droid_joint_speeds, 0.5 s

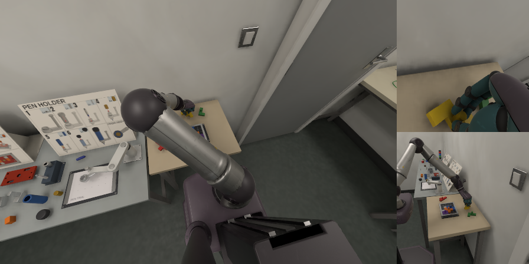R joints -52 50 -42 99 -10 27 82, 574 93 40, 0 0 -100, 67 -74 0, 6, tips 15 36 124, 24 56 126, 6 58 125, -9 40 63, -21 39 56. Torso joints 643. Camera 9 141 714, 51 -12 -85, -22 -98 0

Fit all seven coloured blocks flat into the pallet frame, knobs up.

[-0.15, -0.51, 0.00, 0.60, -0.53, -0.65, -0.38, 1.00, 0.000, 0.000, 0.000, 0.000, 0.000, 0.000, 0.000, 0.000, 0.000, 0.000, 0.000, -0.005, 0.000, 0.002, -0.008, 0.000]
